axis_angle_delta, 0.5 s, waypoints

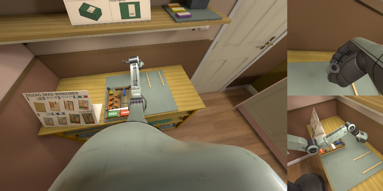R 818 -211 104, 12 12 -99, 72 -70 1, 24, tips 20 34 148, 31 77 150, 8 76 149, -14 51 67. Base. Head -20 57. Camera 96 -24 781, 52 -19 -84, -34 -94 0

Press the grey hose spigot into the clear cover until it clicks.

position: -8.5 7.4 1.5; rotation: 0.02 0.01 1.00 24.7; gripper: 0.9; thumb: 0.1 1.1 -0.3; index: -0.1 -0.7 -0.2; middle: 0.0 -0.4 -0.2; ring: 0.0 0.0 0.0
base: 0.0 0.0 0.0
